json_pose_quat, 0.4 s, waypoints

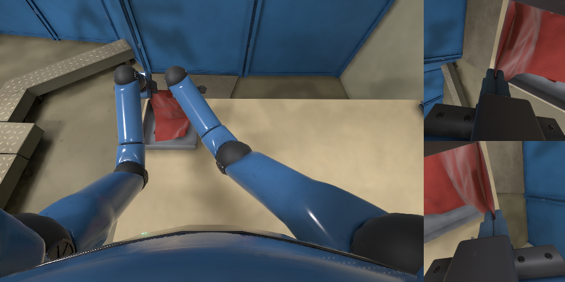R 706 128 1006, 56 7 -82, 83 -3 56, 5. L 708 253 1005, 56 -9 -83, -83 -1 -56, 5. Base. Head 0 60. Camera 97 0 1628, 50 0 -87, 0 -100 0
{"right": {"position": [0.706, 0.128, 1.006], "rotation": [0.182, 0.679, 0.672, 0.234], "gripper": 0.005}, "left": {"position": [0.708, 0.253, 1.005], "rotation": [0.176, -0.672, 0.679, -0.237], "gripper": 0.005}, "base": [0.000, 0.000, 0.000], "head": [0.000, 1.049]}

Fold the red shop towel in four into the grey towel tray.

{"right": {"position": [0.736, 0.128, 0.971], "rotation": [0.170, 0.680, 0.677, 0.222], "gripper": 0.006}, "left": {"position": [0.738, 0.253, 0.970], "rotation": [0.166, -0.675, 0.683, -0.224]}, "head": [-0.002, 1.049]}
